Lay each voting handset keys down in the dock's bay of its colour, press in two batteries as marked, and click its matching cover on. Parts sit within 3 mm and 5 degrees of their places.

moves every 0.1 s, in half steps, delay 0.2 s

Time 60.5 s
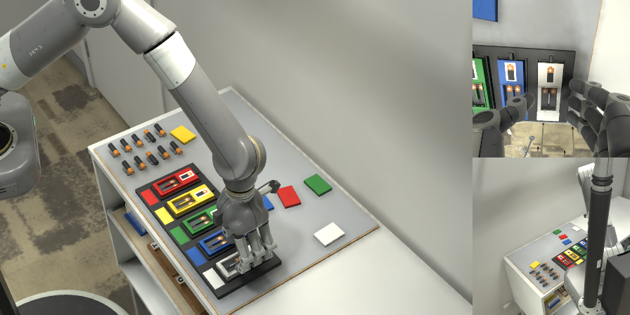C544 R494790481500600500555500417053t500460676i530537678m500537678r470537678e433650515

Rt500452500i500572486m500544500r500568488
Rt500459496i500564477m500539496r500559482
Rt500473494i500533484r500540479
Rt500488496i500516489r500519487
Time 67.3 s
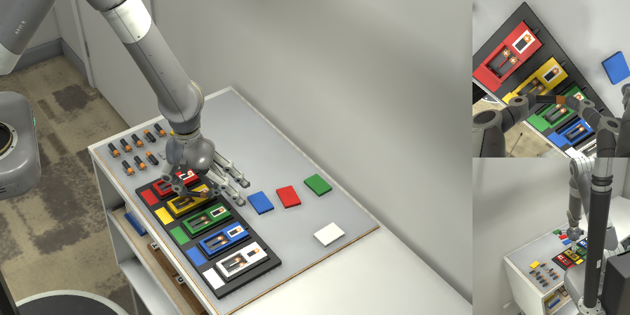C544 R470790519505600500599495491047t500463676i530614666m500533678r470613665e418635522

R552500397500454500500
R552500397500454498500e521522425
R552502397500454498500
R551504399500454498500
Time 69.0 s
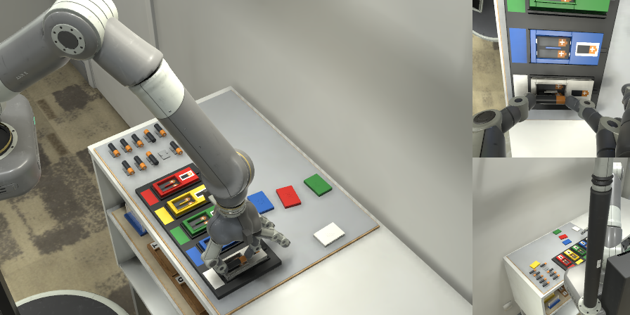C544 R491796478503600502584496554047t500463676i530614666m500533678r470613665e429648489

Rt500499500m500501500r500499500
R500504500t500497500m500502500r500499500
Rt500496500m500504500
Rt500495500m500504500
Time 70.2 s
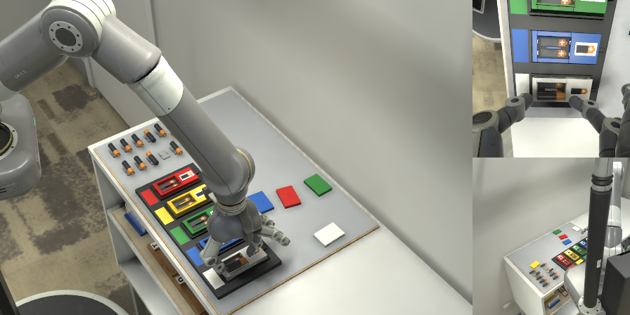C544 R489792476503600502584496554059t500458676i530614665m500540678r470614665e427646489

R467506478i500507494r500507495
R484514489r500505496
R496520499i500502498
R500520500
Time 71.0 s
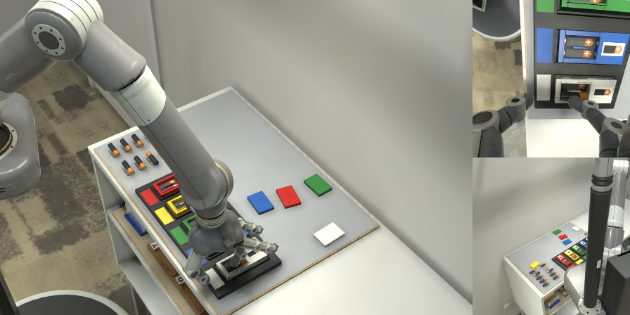C544 R482795471506600503584494554056t500459676i530624657m500538677r470622659e424645484

R498480500
R500476500
R498482500m500499500
R500492500
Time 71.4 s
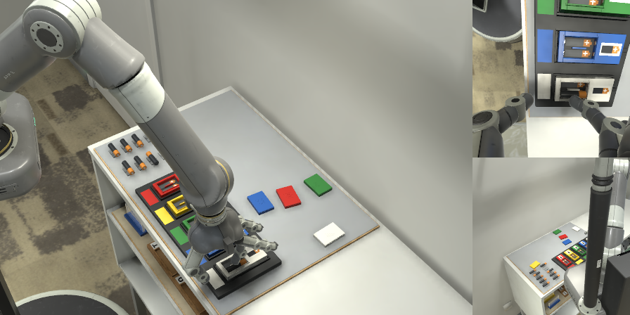C544 R481793471505600503584494554058t500459676i530624657m500540679r470622659e423644484

R502498500
hold
hold
R491496516500506500500
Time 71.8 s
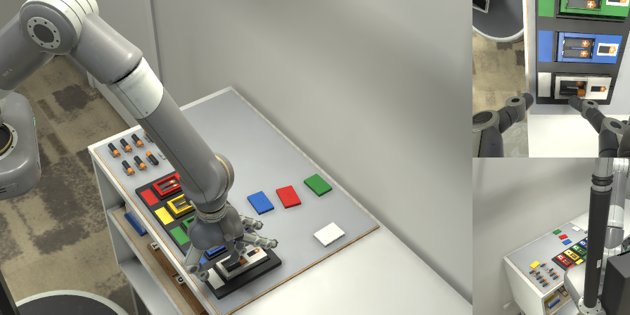C544 R481791471504600503584495554058t500459676i530624657m500539679r470622659e422642485

R480492534500516500500
R463492564500530500500
R447496589500542500500
R441498600500546500500
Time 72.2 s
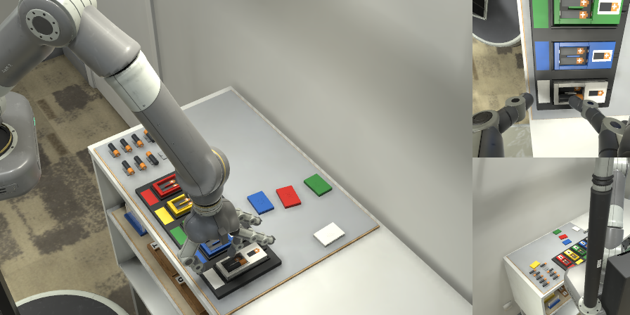C544 R478790476505600503589495546057t500459676i530624657m500539679r470622659e421641488

R441498600500546500500
R441500600500546502500
R441500600500546502500
R443500598500544500500
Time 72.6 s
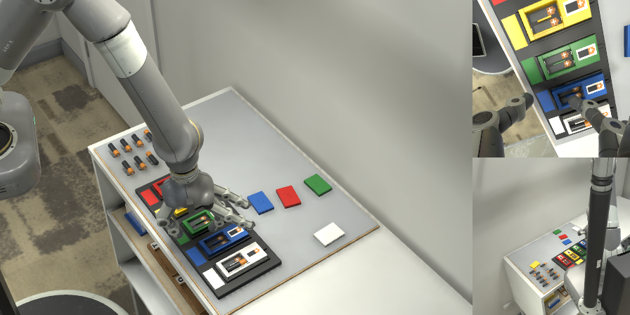C544 R464790501505600501600494508057t500459676i530624657m500539679r470622659e416633509

R442500596500544500500
R446500593500544502500
R448500591500542502500
R448500591500542500500e464494568
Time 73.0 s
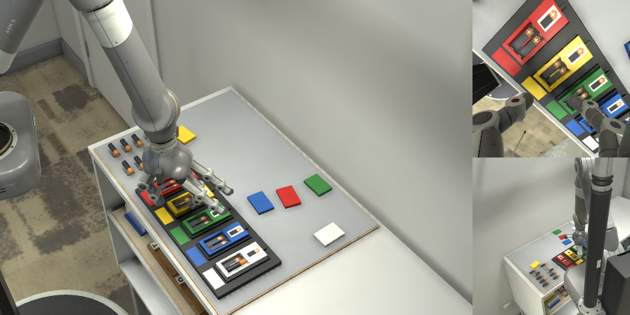C544 R453790520506600499597494477057t500459676i530624657m500539679r470622659e411630523

R446500591500542500500e465494555
R448500591500542500500e464496549
R448500591500542500500e462500548
R448506591502542502500e463504554
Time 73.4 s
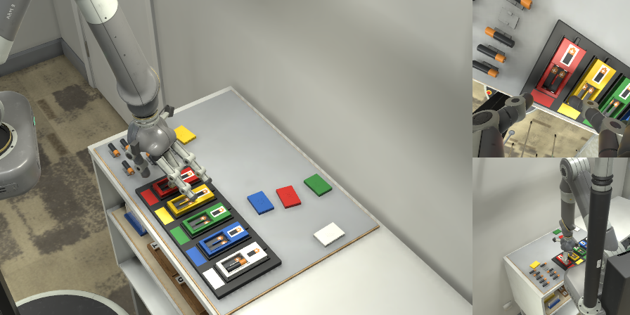C544 R441790541505600497584494446057t500459676i530624657m500539679r470622659e404629538

R446516591502542502500e467514565
R452526580500538500500e475522566
R469532552500524500500e493524550
R485530527502512500500
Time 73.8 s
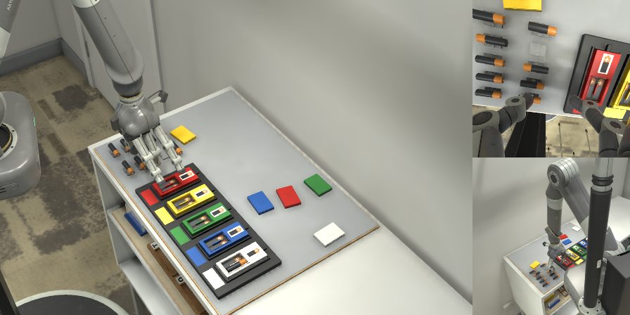C544 R430792561504600496563494422057t500459676i530624657m500539679r470622659e395630552

R496516509502506500500
R500506502
hold
hold
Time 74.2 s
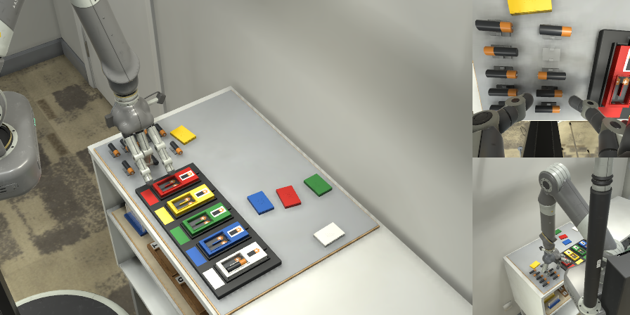C544 R427797567503600495555494417057t500459676i530624657m500539679r470622659e394634560

R500514498
R500528498
R502526500
R502514500500502500500t500504500m500495499r500503497
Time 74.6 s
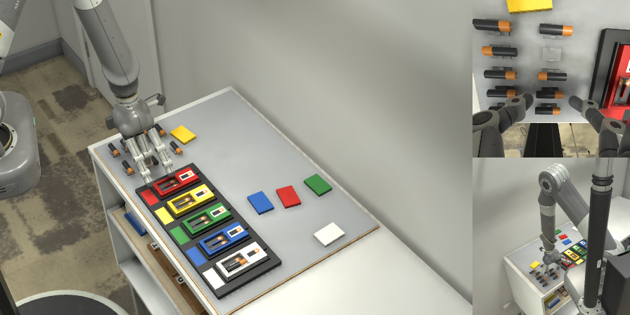C544 R427800567503600496555494417057t500459676i530624657m500539679r470622659e396635561

R498506500t500505500m500494499
hold
R500500500t500505500m500495500r500503497
Rt500505500m500496500
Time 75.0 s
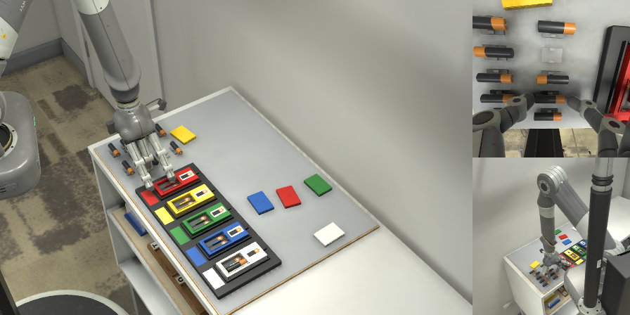C544 R427803567503600495554494416049t500462676i530624657m500535678r470622660e399638562

Rt500501500m500499500
R500498498t500502499i500497503m500497499r500501499
R500490500i500494505r500499500
R500480500t500503499i500493506m500495499r500499501
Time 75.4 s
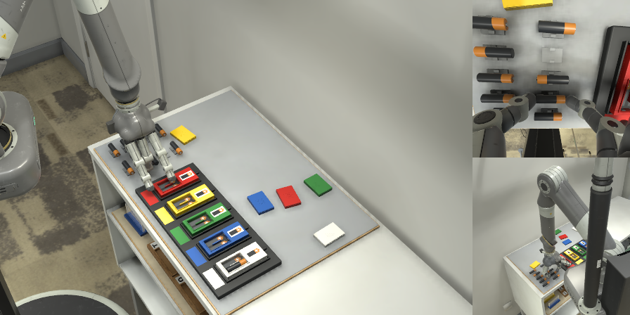C544 R427803567503600496554494416047t500463676i530624657m500534678r470621660e399638562

R500474500t500503500i500494505
R500474500i500494504r500501499
R500482498
R500490500
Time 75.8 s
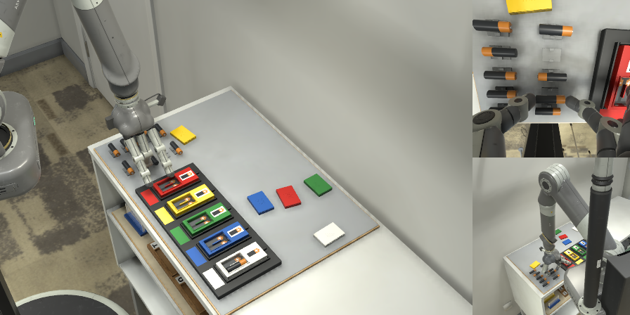C544 R427798567504600496554494416047t500463676i530618663m500533678r470618663e396635561

Ri500499501r500498501
Rr500497502
Rr500496503
hold
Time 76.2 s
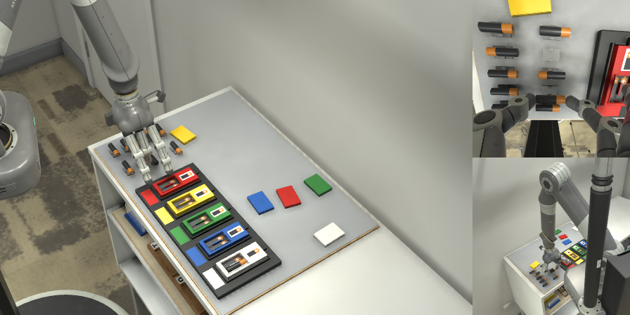C544 R427796567503600496554494416047t500463676i530614665m500533678r470617663e394634560

R502496498
R508484488500494500500
R518474474500486500500
R537472446500472500500
R557478420500460502500
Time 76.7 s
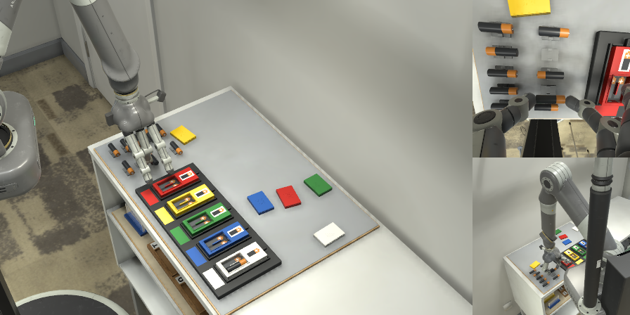C544 R428795566504600495556494417047t500463676i530613666m500533678r470614666e393633558

R567488410500454502500
R567496410500454500500e544500443
R563498413500456500500e536504455
R560498416500456500500e538506452
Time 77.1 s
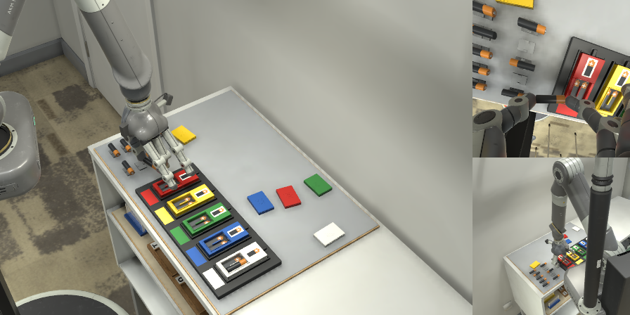C544 R441790548504600497580495440047t500463676i530613666m500533678r470614666e403629541

R561500413498456498500e540506440
R563500413498456498500e540508430
R563500413500454500500e537512424
R566500408500452500500e536514420
